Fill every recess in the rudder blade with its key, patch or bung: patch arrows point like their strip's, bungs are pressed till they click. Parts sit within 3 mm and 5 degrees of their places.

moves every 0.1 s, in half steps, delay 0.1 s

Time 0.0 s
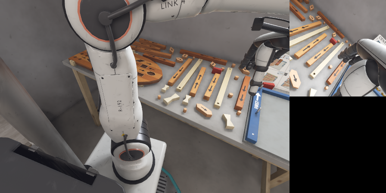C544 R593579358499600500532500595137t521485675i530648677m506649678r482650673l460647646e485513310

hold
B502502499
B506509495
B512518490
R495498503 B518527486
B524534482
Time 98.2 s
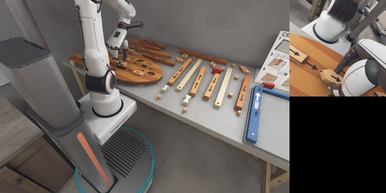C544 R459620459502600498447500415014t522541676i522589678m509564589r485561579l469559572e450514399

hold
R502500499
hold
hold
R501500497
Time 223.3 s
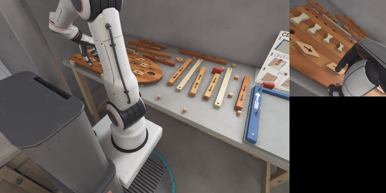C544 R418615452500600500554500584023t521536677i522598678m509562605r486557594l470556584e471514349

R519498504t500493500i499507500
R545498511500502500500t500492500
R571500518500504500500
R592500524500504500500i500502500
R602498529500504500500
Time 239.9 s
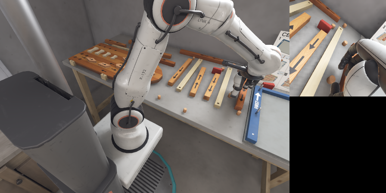C544 R616630394500600501555500583024t523535655i524598656m509562605r486557594l470555585e511519345

hold
hold
hold
R496498500
hold
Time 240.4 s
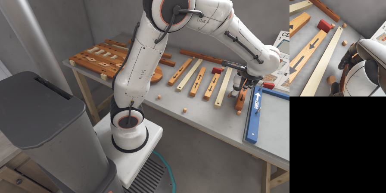C544 R616630394500600501555499583024t523535655i524598656m509562605r486557594l470555585e511519345

hold
hold
R497506499t501506500i501495500
R497516499
R497524499i501495500
R498524501i500495500
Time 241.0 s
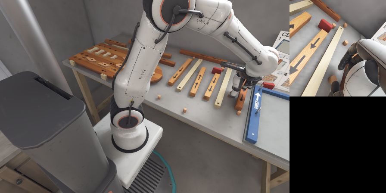C544 R615631394500600501555499583020t524538655i524595656m509562605r486557594l470555585e511519345

R498520501i500495500
R499514498t500502500i500495500
Rt500503500i500495500
Rt500504500i501495500
Rt500504500i501495500
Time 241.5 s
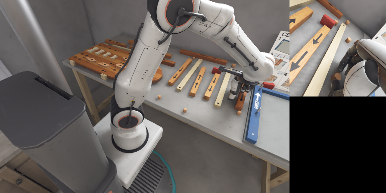C544 R615636394500600500555499583011t524542655i525587657m509562605r486557594l470555585e514520345

Rt500504500i501495500
Rt500504500i500495500
Rt500501499i500498499
Rt500502497i500497497m500500497r500500497l500500498
Rm500500496r500500496l500500496
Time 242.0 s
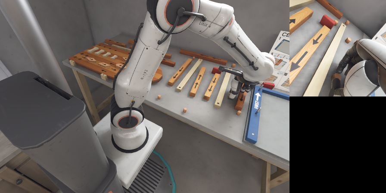C544 R615636394500600501555499583005t524546656i525583658m509562605r486557594l470555585e513520345

Rt501505498i501495498m500500496r500500496
R498490501t501506499i501495499m500500496r500500496l501501497
R498478501t501507499m500500495r500500496l501501496
R496454500t501505498r500501496
R492438503t500505498m500500496r500501496l501501497
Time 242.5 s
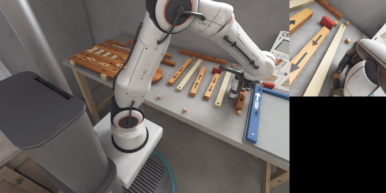C544 R615634394500600501555499583005t525546655i526582657m509562598r486557588l470556579e512519345

R473434510i501494497m500500496r500501496l500501497
R451448520t500506498i501493497m500500496r500501496l500501497
R428468532498502501500t501507497i501493496m500501496l500501497
R412488540498504501500t501508497i501492496r499502498l500501498
R401496545t501509496i501491495m500502498r499502498l500501498
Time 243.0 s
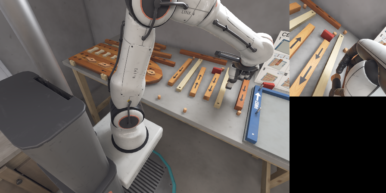C544 R606620399501600500556499583005t524546655i526582657m509562592r486558582l469558574e499515344

R401498542501502502500t501510496i502490495m500501498l500501499
R401500542501502502500r500502499
R399500543501502502500
R401498545501502502500
R402498544501504502500
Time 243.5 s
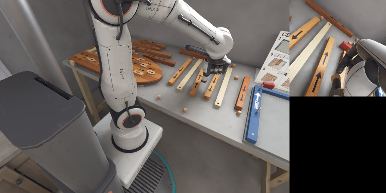C544 R579620411501600500559499581006t524546655i526582657m509564589r486561580l469559572e479513338

R402500544
R401500545501502502500
R402498544
R402498544500502504500
R402498544500504504500
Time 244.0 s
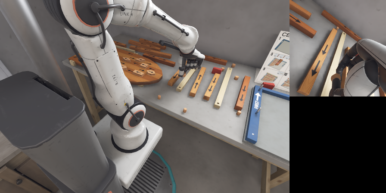C544 R552620424502600500561499579006t524546655i526582657m509564589r486561580l469559572e468515326

R402500544
R401500545502504503500
R401502545
R401500545500502504500
R401500545499502503500
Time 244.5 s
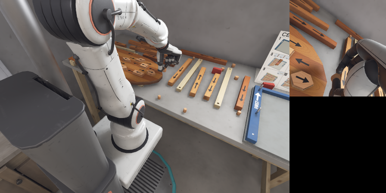C544 R528620435502600500563499577006t524546655i526582657m509564589r486561580l469559572e472516318

R402502544499504503500
R401502545500504504500
R402502544
R404500543500502504500
R402500544
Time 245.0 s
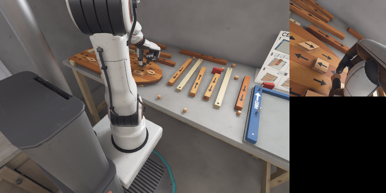C544 R498620449502600501566498575006t524546655i526582657m509564589r486561580l469559572e481514325

R402502544498502504500
R404502543498504504500
R402500544
R402500544499502503500
R404500543499502503500
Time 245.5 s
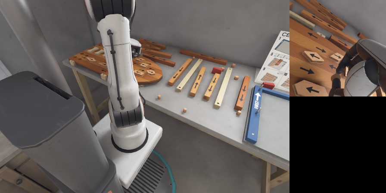C544 R471620461502600500568499573006t524546655i526582657m509564589r486561580l469559572e479513343

R406500542500504504500
R404500543
R402500544501502502500
R402498544501502502500
R401498542499502503500
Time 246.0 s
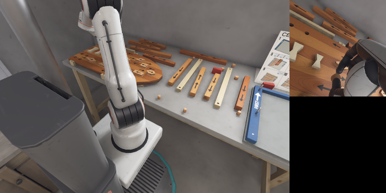C544 R444620474501600500571499571006t524546655i526582657m509564589r486561580l469559572e469517361

R404498543499502503500
R406500542501502502500
R406500542501502502500
R404498543501502502500
R404498543501502502500
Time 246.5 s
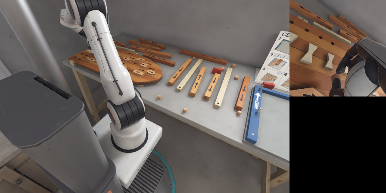C544 R417620486501600500573499569006t524546655i526582657m509564589r486561580l469559572e453527378

R406500542501502502500
R407502541502502503500
R423510535502502503500
R445518526
R469518515
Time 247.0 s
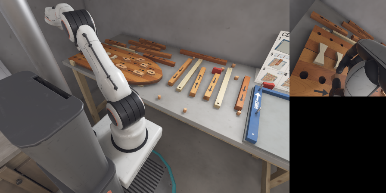C544 R393621497501600500574499567006t524546655i526582657m509564589r486561580l469559572e436546392

R487510506501500502500
R498502501
Rt501507497i501492496r499500499
Rt501505498i501495497
Rm500500501
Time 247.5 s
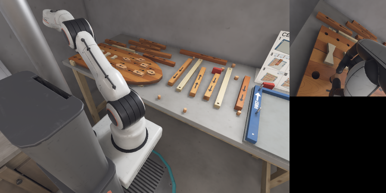C544 R387624500501600500575499566006t524546655i525582657m509564589r486561580l469559572e432553395

Rr500500501
Rl501500501
R503498498
R505498497
hold
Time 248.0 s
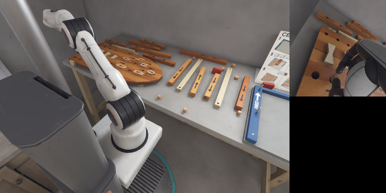C544 R387624500501600500575500566006t525546655i526582657m509564590r486561580l469559573e433552395

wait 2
R503500498
R503504498
R503508498
R503508498
R503506498
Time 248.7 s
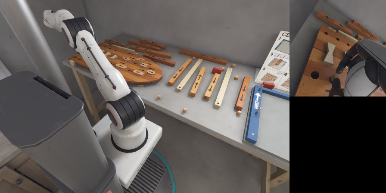C544 R388625500501600500575499566006t525546655i526582657m509564590r486561581l469559573e433552395

R502504499
R502504499
R502504499
R502504499
R502506499i501494497
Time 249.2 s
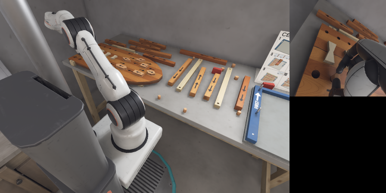C544 R388627500501600500575500566006t525546655i526582657m509564590r486561581l469559573e433552395

Rt500507497r500500499
Ri501493497
Rt501509497i502492497l500500499
Ri502491496m500500499
Rt501510496i502490495
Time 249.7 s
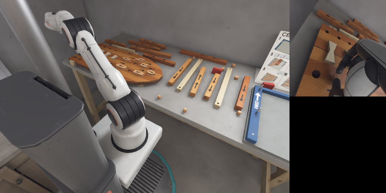C544 R388628500500600500575499566006t524546655i526582657m509564590r486561580l469559573e433552395

R502504496t502516493i502485492m500500501l501500501
R502506496t503523489i504479487
R502508496t503524489
R502510496i505478487m500500499l501500500
R501514494
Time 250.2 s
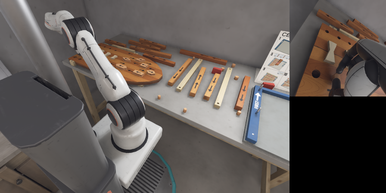C544 R388628500500600500575499566006t524546655i526582657m509564590r486561580l469559573e433551395

R501516494
R501518494
R501520494
R501522494
R501524494
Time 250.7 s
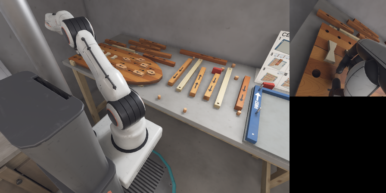C544 R388629499500600501575499566006t524546655i526582657m509564589r486561580l469559573e433551395

R501520494
R501524494
hold
R501524494
R501520494
R501514494
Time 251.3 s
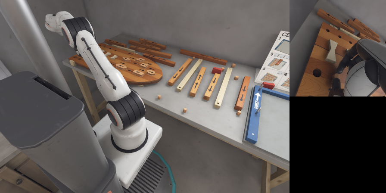C544 R388630500500600501575499566006t525546655i526582656m509564589r486561580l469559573e433551395

R502508496
R502502496
R502498499
hold
hold
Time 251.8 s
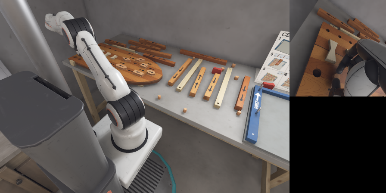C544 R388630500501600500575500566006t525546656i526581657m509564589r486561580l469559573e433552395

R502498496t502519491i504484491
Rt500507497i501494497
Rt499499500i499500500
R500498500t499498500i498501500
Rt500497500i499502500
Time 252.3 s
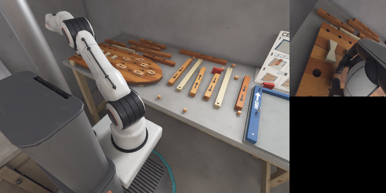C544 R388629500501600500575499566006t525545656i526582657m509564589r486561580l469559573e433552395

R502496499t500497500i499503500
R502490499t500495500i499507500m500499502r500499502l500499502
R502480496t500492500i499511500m500499508r500498506l500500504
R504472495t500495499i499509499m500499508r500498505l501497507
R510470494t499499499m500500509r500496506l501499504
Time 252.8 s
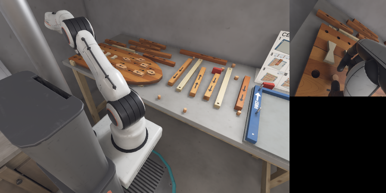C544 R388627499501600500575500566016t525539656i525590657m509563592r486560583l469559575e433551395

R530478488m500500508r500497505l501497505
R554492477500502500500t500501500m500500507r500498504l501498504
R575498466500504500500r500500503l501498504
R590498459500506500500r500500502l501500503
R595496455500506500500r500501502
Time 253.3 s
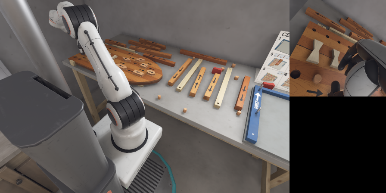C544 R401624494500600500576499565019t524538655i524595656m509562605r486556591l470555583e441540389

R597498454500506500500r500501502l500501501
R597498454499506498500
R597498454498506497500
R595498455499506498500
R595498455499506498500
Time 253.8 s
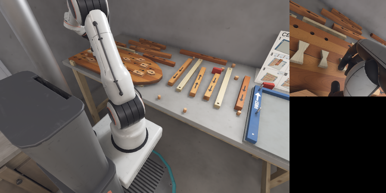C544 R424623482500600501579500561019t524538655i524595656m509562605r486557593l470556585e456525376

R597498454499506498500
R594498454499506498500
R596498453498506497500
R596498453498506497500
R596498453499506498500
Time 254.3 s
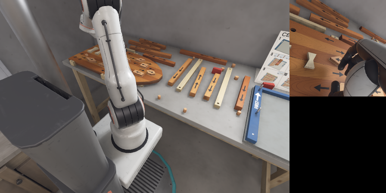C544 R450623470499600501582500558019t524538655i524595656m509562605r486557593l470556585e469517361

R595498451499506498500
R593498449501506497500
R593498449501506497500
R593498449498506497500
R595498448498506497500
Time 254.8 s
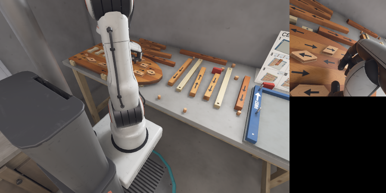C544 R479623455499600501585500553019t524538655i524595656m509562605r486557593l470556585e479513345

R594498447501506497500
R594498447501506497500
R592498448499506498500
R594498447499506498500
R595498444500506496500
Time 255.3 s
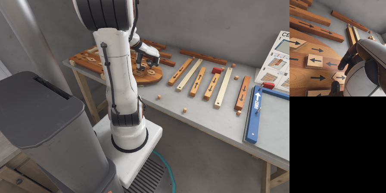C544 R504623440499600500587501549019t524538655i524595656m509562605r486557593l470556585e481514327

R592498443500506496500
R594498442500506496500
R594498442500506496500
R592496440501506497500
R592496440500506496500
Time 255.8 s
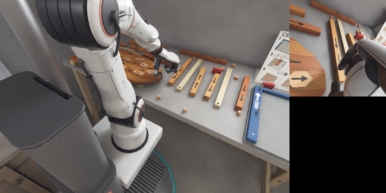C544 R529624424499600501589501545019t524538655i524595656m509562605r486557593l470556585e474517315

R593498438498508497500
R593498438498508497500
R593496438500506496500
R593496438500506496500
R592498436498506497500
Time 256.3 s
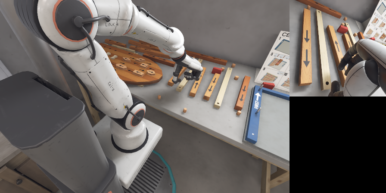C544 R553623407499600501592501540019t524538655i524595656m509562605r486557593l470556585e462518318

R594498435498506497500
R593496433500506496500
R594496432500506496500
R593498433498506497500
R593498433498506497500
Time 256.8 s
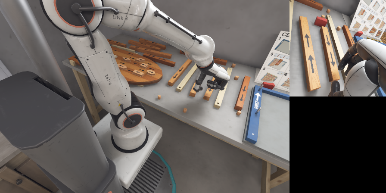C544 R575623391499600502593501536019t524538655i524595656m509562605r486557593l470556585e464515330

R593498430497506495500
R593498430498506497500
R591502432498506497500
R588506434498506497500
R576518444498506497500
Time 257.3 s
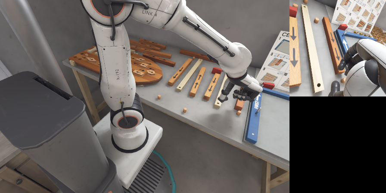C544 R602624371499600501595500531019t524538655i524595656m509562605r486557593l470556585e479513339

R560528457
R536526474
R515514490
R503504498
hold
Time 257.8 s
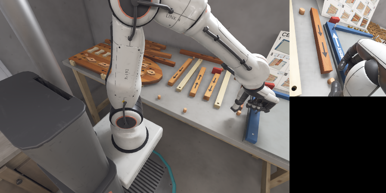C544 R613629363500600501596500529019t524538655i524595656m509562605r486557593l470556585e493514340

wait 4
R498500501
hold
hold
hold
R498502501t500505500i500495501
R497506499
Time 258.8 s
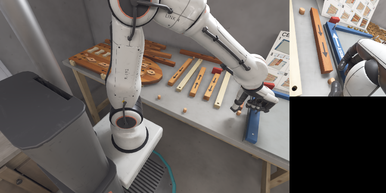C544 R613630363501600500596499529019t524538655i524595656m509562605r486557593l470556585e493514340

R496508498i501495500
R495508496t500502500i500497500
R496510498
R497510499t500502500i500499500
R498510501t500502498i501495497m500500499r500501499l500500499
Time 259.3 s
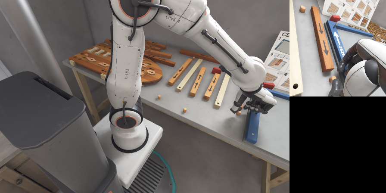C544 R612631362501600500596499529011t524543655i525589657m509562605r486557593l470556585e493514340

R498508501t500501500i500499500m499500500r500500501l501500500
R500510500r500500501
R499510498i500502501
R499510498m500500501
R498508501
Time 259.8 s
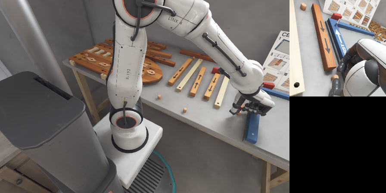C544 R612634362501600500596499529009t524545655i525588657m509562605r486557594l470556585e495514340

R498506501
hold
hold
hold
Rt500505500i500495500
hold
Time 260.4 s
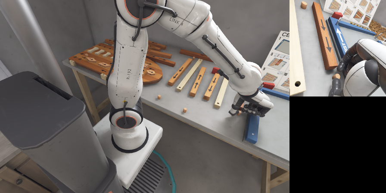C544 R612636362501600500596499529009t524545655i525588657m509562606r486557594l470556585e496514340

Rt500505500i500495500
Rt500503500i501495500
Ri501494500
Rt500499499i500499499
Rt500502497i500497497m500500498r500500498l500500499
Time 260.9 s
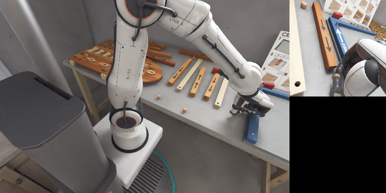C544 R612636362501600500596499529000t524551655i526582658m509562605r486557594l470556585e496514340

R500500500m500500496r500500496l500500497
Rt500504499i500497499m500500495r500500496l500500496
Rt501505499i501496499m500500495r500500496l500500496
Rm500500496r500500496l501501496
Rm500500496r500500496
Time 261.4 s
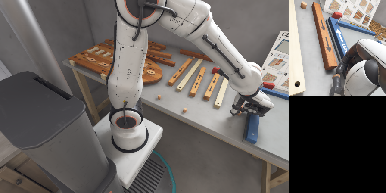C544 R612636362501600500596499529000t524550654i526581657m509562599r486557589l470556580e496514340

Rm500500496r500501496l501501497
R498496501m500500496r500501496l500501497
R498486501m500500496l500501497
R498466501i500497498m500501496r499501497
R497442502r499502498l500501498
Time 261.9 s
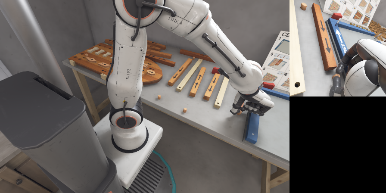C544 R612634363501600500596499529000t525550655i526581657m509562593r486558583l470558575e495514340

R484434513i500496498m500501498
R466440529r500502499
R445458547t501505498i501495498r500502498
R429482563499498503500t501506497i501494497m500500499l500501499
R420496571499496503500t501507497i501493497
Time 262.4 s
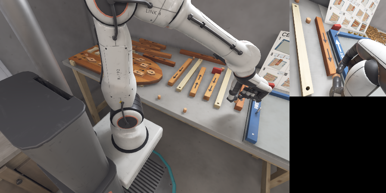C544 R603620370501600500596499529001t525551655i526581657m509564590r486560580l469559573e481513339

R417500575t501508496
R417500575501496502500t501509496i502492496
R416500576
R416500576t501510496i502491496
R417502577501496502500
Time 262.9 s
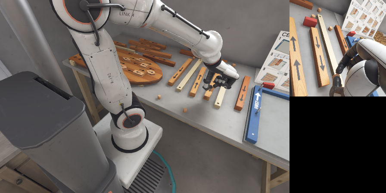C544 R581620391502600499595499531000t525551655i526581657m509563589r486561580l469560572e467514332

R417502577
R416502576502496503500
R414502577
R414502577502496506500
R414502577
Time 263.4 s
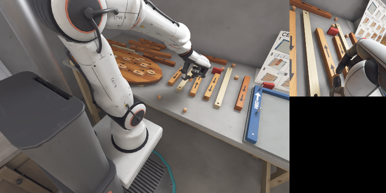C544 R559619411503600500594498533000t525551655i526581657m509563589r486561580l469560572e466516323

R416504576500496504500
R417502575
R416502576500496504500
R416502576
R415504574500496504500
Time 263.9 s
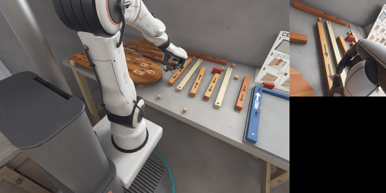C544 R538619430502600500594498535000t525551655i526581657m509563589r486561580l469560572e475514325

R416502576
R417502575500496504500
R416502576
R416502573502496503500
R415500574
